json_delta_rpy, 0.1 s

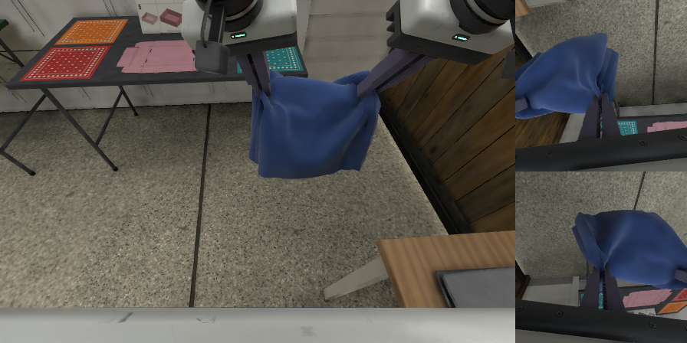R 492 -197 1115, 43 18 -88, -1 98 20, 6. L 498 -8 1115, 42 -20 -88, 7 98 -19, 4. Base. Head 0 55. Camera 144 0 1352, 58 0 -82, 0 -100 0

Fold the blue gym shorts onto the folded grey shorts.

{"right": {"grip": 0.03}, "left": {"grip": 0.02}, "base": {"forward": 20.3, "left": 0.0, "turn_left": -0.1}}
